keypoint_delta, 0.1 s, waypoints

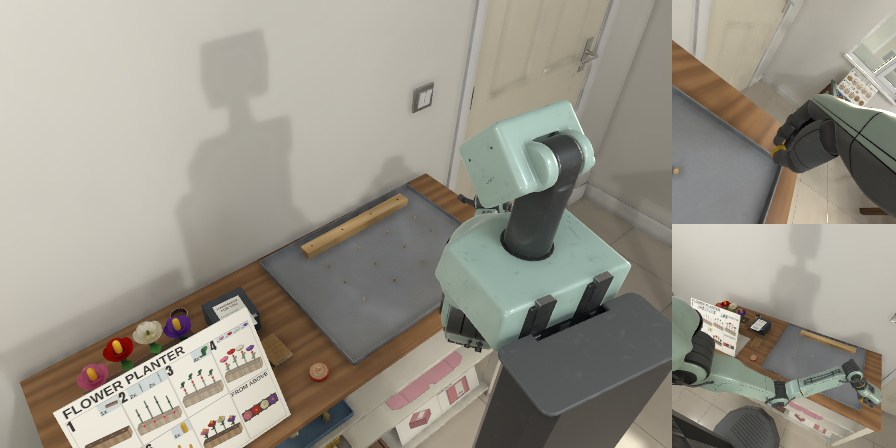R 485 1136 1187, 4 100 4, 76 -6 65, 7, tips 20 43 149, 31 69 151, 9 70 150, -13 49 74. Base. Camera 1215, -1 67 74, 100 1 0

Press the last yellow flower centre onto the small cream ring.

R481497493504499502494500493t501505499i499497500m500498499r500500500 B500500500
